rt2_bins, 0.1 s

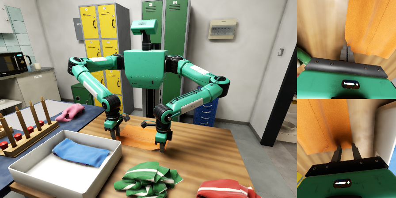R 616 -15 25, -3 1 -100, 100 -4 -3, 34. L 631 251 13, -5 0 -100, -100 4 5, 2. Base. Camera 1189 341 516, -89 -26 -38, -28 96 0

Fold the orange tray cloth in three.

0 128 128 129 128 128 128 177 128 128 128 128 128 128 253 128 128 128
